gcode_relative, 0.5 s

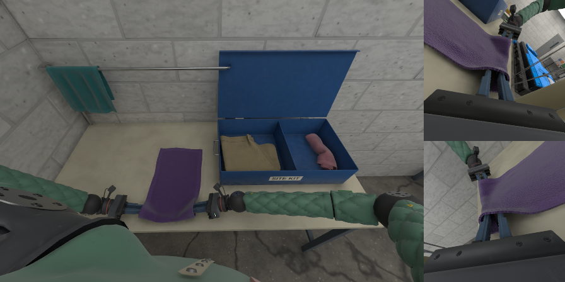R 391 213 38, -35 89 -31, 89 21 -41, 16. L 303 439 37, 35 -89 -31, -80 -45 40, 16. Base. Head 20 49. Camera 133 34 859, 61 22 -76, 34 -94 0

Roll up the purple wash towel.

T1 G91 G1 X11.7 Y-30.1 Z6.5
T2 G91 G1 X-12.2 Y31.0 Z6.9
